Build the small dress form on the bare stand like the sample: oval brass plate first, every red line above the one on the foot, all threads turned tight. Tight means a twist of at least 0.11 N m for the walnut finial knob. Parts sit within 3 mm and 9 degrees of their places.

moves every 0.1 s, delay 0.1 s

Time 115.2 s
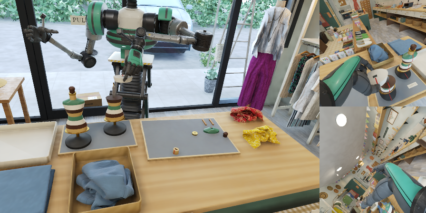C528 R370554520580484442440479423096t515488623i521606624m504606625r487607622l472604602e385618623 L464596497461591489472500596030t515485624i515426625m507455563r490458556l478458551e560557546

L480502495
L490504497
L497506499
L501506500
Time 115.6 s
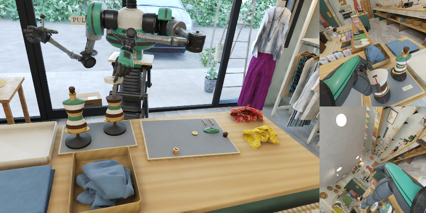C528 R369554520580484442440479423096t515488623i521606624m504606625r487607622l472604602e384618623 L455598495461591489471500596030t515485624i515426625m507455563r490458556l478458551e551558540

L501505500
L500503500
hold
hold
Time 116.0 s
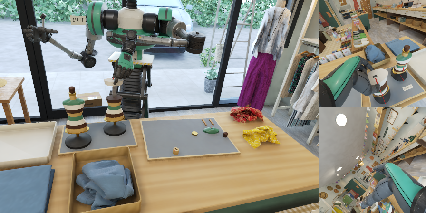C528 R370554520580484442440479423096t515488623i521606624m504606625r487607622l472604602e384618623 L455600494461591489472500596030t515485624i515426625m507455563r490458556l478458551e551559540

hold
hold
L501505500
L500512500
L500516500
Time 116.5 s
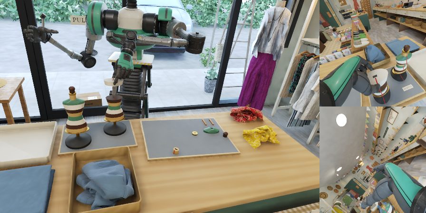C528 R370554520580484442440479423096t515488623i521606624m504606625r487607622l472604602e384618623 L455601494461591489472500596030t515485624i515426625m507455563r490458556l478458551e551560541

L500517500
L500522500
L500526500e500509502
L500524500e500508502
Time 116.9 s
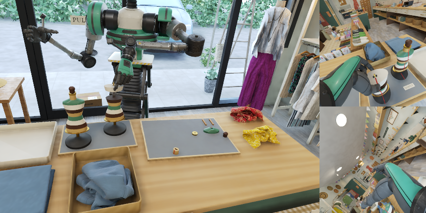C528 R370554520580484442440479423096t515488623i521606624m504606625r487607622l472604602e384618623 L455609494461591489472500596030t515485624i515426625m507455563r490458556l478458551e551564541

L500518500e499506501
L500513500
L500509500
hold
